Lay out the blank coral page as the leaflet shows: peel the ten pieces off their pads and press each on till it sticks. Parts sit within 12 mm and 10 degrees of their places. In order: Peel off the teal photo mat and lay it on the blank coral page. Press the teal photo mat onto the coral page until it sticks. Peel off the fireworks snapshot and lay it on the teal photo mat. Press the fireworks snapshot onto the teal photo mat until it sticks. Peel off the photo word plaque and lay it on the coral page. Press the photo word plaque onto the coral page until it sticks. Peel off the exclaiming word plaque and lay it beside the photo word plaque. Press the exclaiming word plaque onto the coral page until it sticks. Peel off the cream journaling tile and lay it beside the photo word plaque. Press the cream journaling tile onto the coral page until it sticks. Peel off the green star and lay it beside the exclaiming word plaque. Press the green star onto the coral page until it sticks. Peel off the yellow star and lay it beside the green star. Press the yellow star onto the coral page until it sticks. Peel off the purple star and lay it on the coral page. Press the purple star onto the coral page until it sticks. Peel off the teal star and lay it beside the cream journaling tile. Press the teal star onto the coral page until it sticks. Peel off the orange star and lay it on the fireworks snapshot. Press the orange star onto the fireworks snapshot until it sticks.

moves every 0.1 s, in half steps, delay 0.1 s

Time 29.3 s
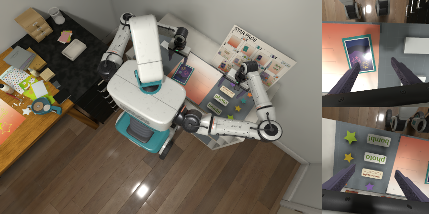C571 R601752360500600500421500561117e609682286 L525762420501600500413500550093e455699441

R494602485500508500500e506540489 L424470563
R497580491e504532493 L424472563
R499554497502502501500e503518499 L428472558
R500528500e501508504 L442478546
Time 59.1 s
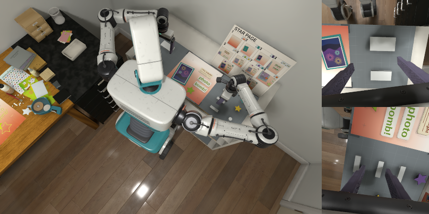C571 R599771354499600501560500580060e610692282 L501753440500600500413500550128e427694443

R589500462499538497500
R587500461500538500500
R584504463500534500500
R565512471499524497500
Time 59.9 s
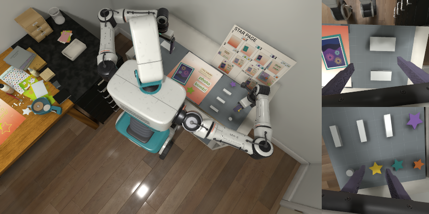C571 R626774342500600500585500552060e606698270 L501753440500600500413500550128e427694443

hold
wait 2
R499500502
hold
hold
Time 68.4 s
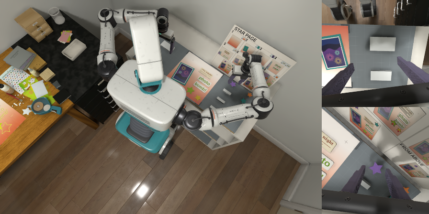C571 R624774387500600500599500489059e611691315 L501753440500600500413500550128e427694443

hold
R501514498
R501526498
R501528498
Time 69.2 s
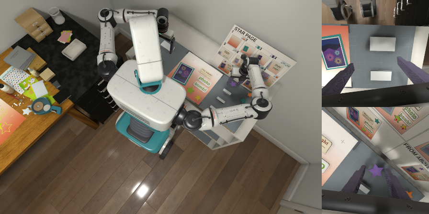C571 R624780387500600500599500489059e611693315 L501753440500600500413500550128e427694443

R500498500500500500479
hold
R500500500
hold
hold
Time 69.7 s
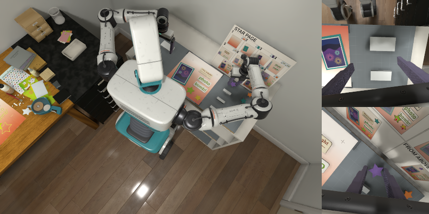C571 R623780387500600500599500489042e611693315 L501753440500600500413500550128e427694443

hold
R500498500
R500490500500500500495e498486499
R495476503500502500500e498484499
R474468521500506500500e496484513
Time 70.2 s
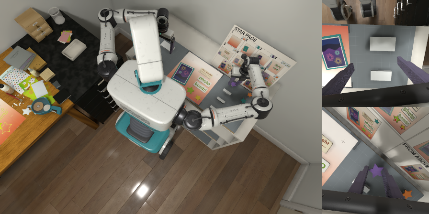C571 R623777387500600500599500488041e611691315 L501753440500600500413500550128e427694443

R449468538499512502500
R429478556499516502500
R419492566500518500500
R415500566500520500500
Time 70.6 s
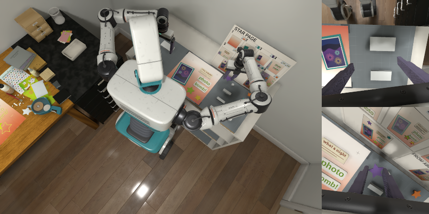C571 R612773396500600500598500479041e609689321 L501753440500600500413500550128e427694443

R414500568500520500500
R414500568500520500500e465492573
R412502568502520501500e461492571
R414500568502518501500
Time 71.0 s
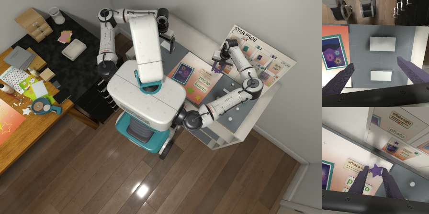C571 R590773413500600500593500462041e601687341 L501753440500600500413500550128e427694443

R415500566502518501500
R415500566500520500500
R414500568500520500500
R414504568502520501500
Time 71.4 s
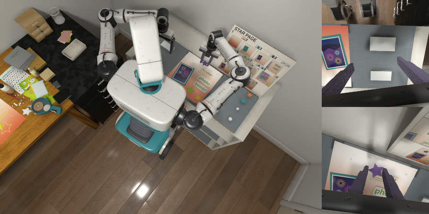C571 R574773426500600499587500450041e592688353 L501753440500600500413500550128e427694443

R420512564503518499500
R443532544503512499500
R469548523502508501500
R491542508
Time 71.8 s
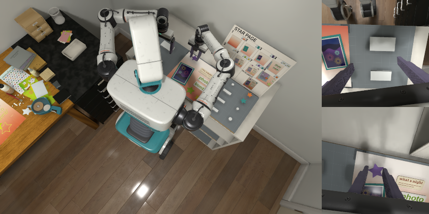C571 R559778437500600499581500441041e578692366 L501753440500600500413500550128e427694443

R501526503
hold
R500502500
R500500500
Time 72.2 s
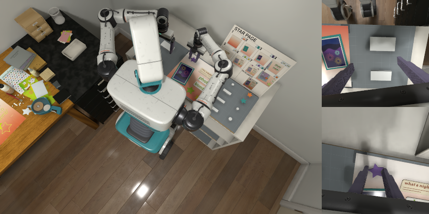C571 R558782438499600500580500440041e577696367 L501753440500600500413500550128e427694443

hold
R500500500500500500510
R500500500500500500508
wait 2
R500498500
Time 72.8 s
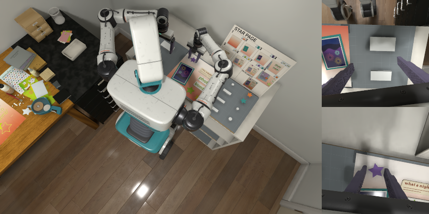C571 R558782438500600500580500440051e577696367 L501753440500600500413500550128e427694443

R500488500
R500482500500500500464
R503490499
R503502497
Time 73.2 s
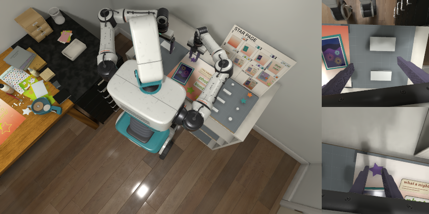C571 R558780438500600500580501440017e577695367 L501753440500600500413500550128e427694443

R503506497
hold
hold
R500500500500500500487
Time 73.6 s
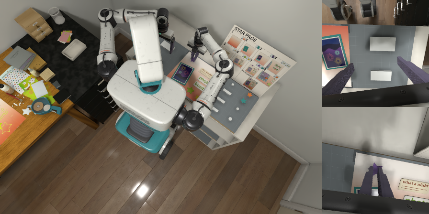C571 R559781437500600500580500440013e578695367 L501753440500600500413500550128e427694443

hold
hold
hold
hold
R500508500
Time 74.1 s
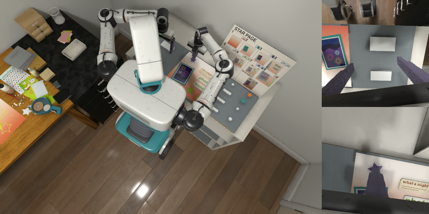C571 R559781437500600500580500440000e578695367 L501753440500600500413500550128e427694443

R500516500
R500514500
hold
hold
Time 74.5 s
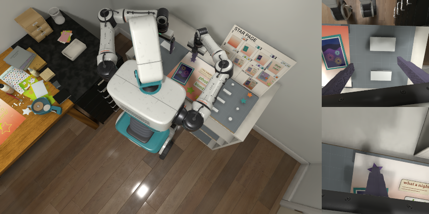C571 R559782437500600500580500440000e578696367 L501752440500600500413500550128e427694443

R500492500
R503474499
R515450486500504500500
R530442468500508500540
R551458449500510500540
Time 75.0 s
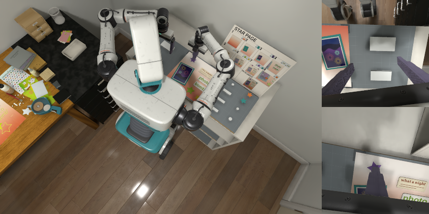C571 R560777436500600500579500439000e580692365 L501753440500600500413500550128e427694443

R567484432500510500540e563468437
R574498424498510499540
R575500422497510501524
R574500424497510501500
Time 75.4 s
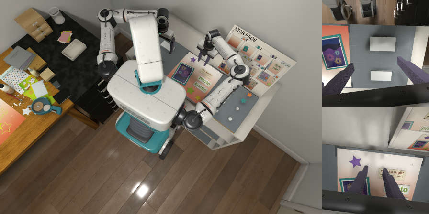C571 R575771420500600500574500432056e596685347 L501753440500600500413500550128e427694443

R574500424500510500500
R572500423498510499500
R575500422498512499500
R574500424498512499500
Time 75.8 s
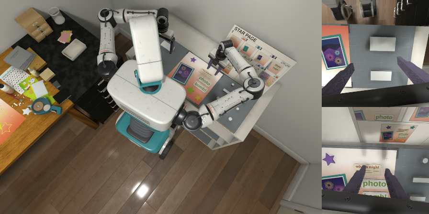C571 R592771404500600501568500427056e606684329 L501753440500600500413500550128e427694443

R574500424498510499500
R574500424498510499500e520502422
R574502424499510502500e515504425
R574500424500510500500
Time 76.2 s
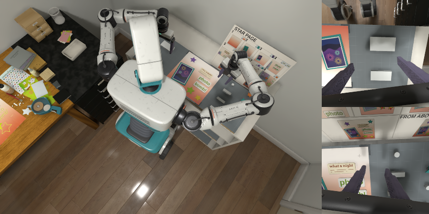C571 R608771387500600500562500421056e611685311 L501753440500600500413500550128e427694443

R575500422498510499500
R574500424498512499500
R574502424498512499500
R574502424498510499500
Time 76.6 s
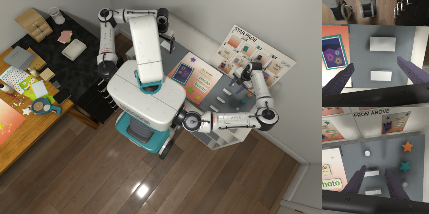C571 R624771370500600500555501417056e612689295 L501753440500600500413500550128e427694443

R568504430500510500500
R551512449
R532518468
R515514486
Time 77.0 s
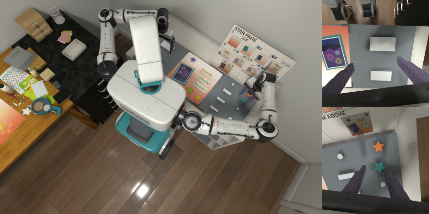C571 R636773357499600501551501414056e611692288 L501753440500600500413500550128e427694443

hold
hold
hold
R500512500
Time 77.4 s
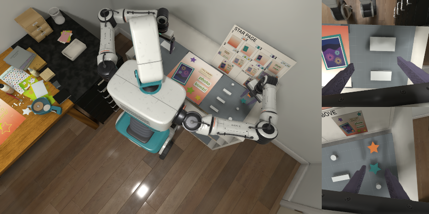C571 R638774356500600500551500414056e611693287 L501753440500600500413500550128e427694443

R500524500
R501526498
R501520498
R500512500500502500500
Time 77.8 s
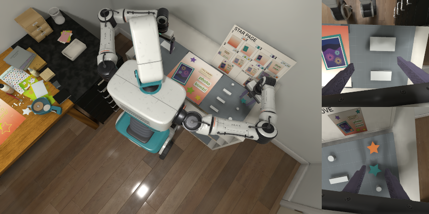C571 R638779355500600500551500414056e611694287 L501753440500600500413500550128e427694443

hold
hold
R500500500500500500479
hold
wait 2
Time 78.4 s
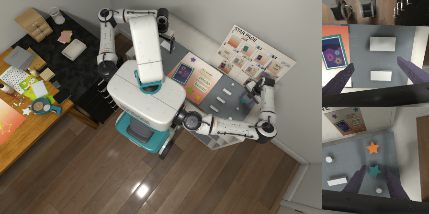C571 R638780355500600500550500413056e611694288 L501753440500600500413500550128e427694443

hold
hold
R501498498
R500488500500500500495
R496478505500502500500
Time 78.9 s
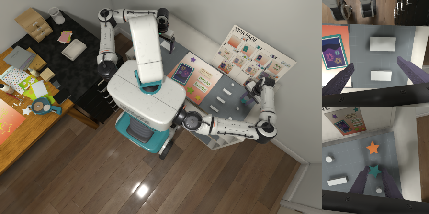C571 R638780355500600500550500413038e611694288 L501753440500600500413500550128e427694443

R482468523500508500500
R466466546500516500500
R451478566498522499500
R442494578498524499500
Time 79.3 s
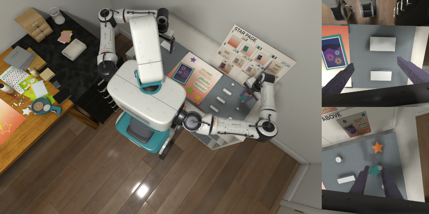C571 R633773362500600500542500409038e612691293 L501753440500600500413500550128e427694443

R439500581500524500500
R439500581502524501500
R439500581502524501500
R441500582502524501500
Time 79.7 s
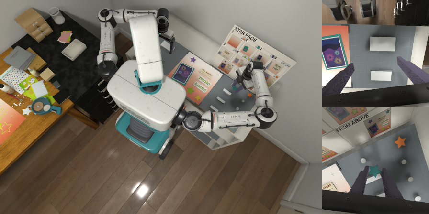C571 R621773378500600499527499404038e612689305 L501753440500600500413500550128e427694443

R441500582500524500500e485488577
R439502581500524500500e479488582
R442506580503524499500
R446518573502522501500
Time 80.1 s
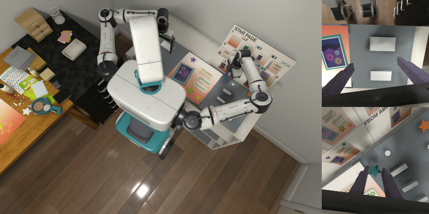C571 R607773398500600499507499400038e607687327 L501753440500600500413500550128e427694443

R465534549500516500500
R482546523500510500500
R496538507502506501500
R502522501
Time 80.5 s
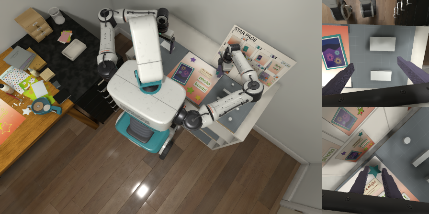C571 R600781406500600499496499400038e604691335 L501753440500600500413500550128e427694443

hold
R500502500
hold
hold
R500500500500500500510
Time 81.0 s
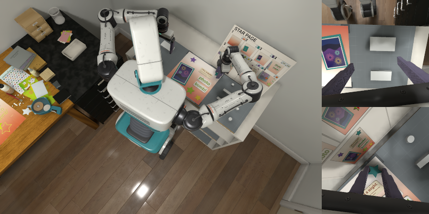C571 R600782407500600500495500400038e605692335 L501753440500600500413500550128e427694443

R500500500500500500508
hold
hold
R500498500
R500490500
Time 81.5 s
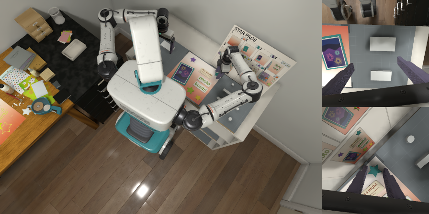C571 R600782407500600500495500400046e605692335 L501753440500600500413500550128e427694443

R500482500500500500467
hold
R501500504
R501506504
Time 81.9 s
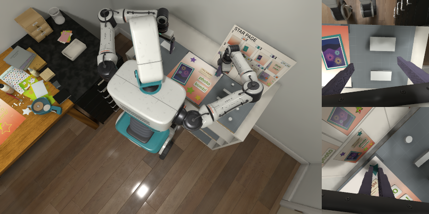C571 R600780407500600500495500400013e604691335 L501753440500600500413500550128e427694443

R499504502500500500487
hold
hold
hold
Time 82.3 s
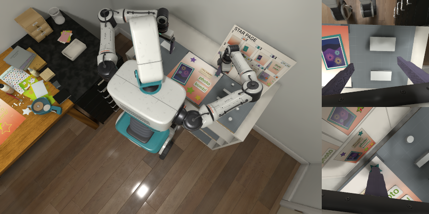C571 R600781407500600500495500400000e604691336 L501753440500600500413500550128e427694443

R500504500
R500512500
R500514500
R500508500
hold
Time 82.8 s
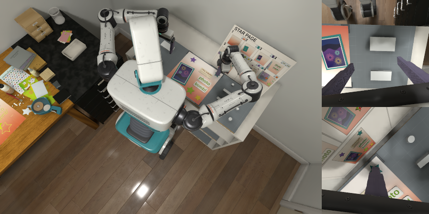C571 R600782407500600500495500400000e604692336 L501752440500600500413500550128e427694443

hold
R500492500
R503474499500498500540
R511454493500486500540
R521446482500472500540
